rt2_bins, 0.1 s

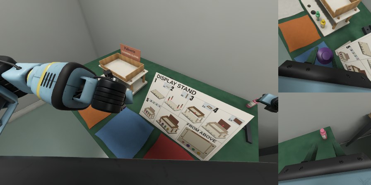R 495 -730 926, 51 -51 -69, -71 -70 0, 48. L 425 94 1029, 58 9 -81, 14 -99 -1, 42. Base. Camera 161 2 1372, 67 1 -74, 2 -100 0

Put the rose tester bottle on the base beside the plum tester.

0 135 123 123 128 128 128 144 128 128 128 128 128 128 190 128 128 128
